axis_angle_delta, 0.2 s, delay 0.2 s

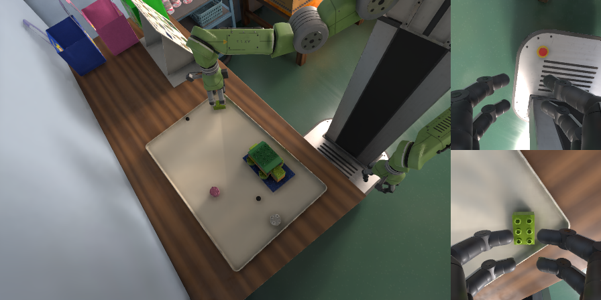R 392 -395 814, 0 1 -100, -61 -79 0, 24, tips 18 -20 131, 18 20 131, -18 20 130, -18 -20 130. L 124 192 560, 0 0 -100, 11 -99 0, 40, tips 18 28 146, 18 -28 146, -18 -28 146, -18 28 146. Base. Camera 640 134 1516, -16 -43 -89, -76 62 -17

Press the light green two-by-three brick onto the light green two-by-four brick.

right position: -0.1 0.2 -0.9; rotation: -0.95 -0.31 0.01 0.3; gripper: 2.4; thumb: 0.0 0.0 -0.1; index: 0.0 0.0 0.0; middle: 0.0 0.0 0.0; ring: 0.0 0.0 0.0
left position: 0.0 0.0 0.0; rotation: -0.90 0.42 -0.12 0.1; gripper: 4.0; thumb: 0.0 0.0 0.0; index: 0.0 -0.1 0.0; middle: 0.0 -0.1 0.0; ring: 0.0 0.1 0.0
base: 0.0 0.0 0.0
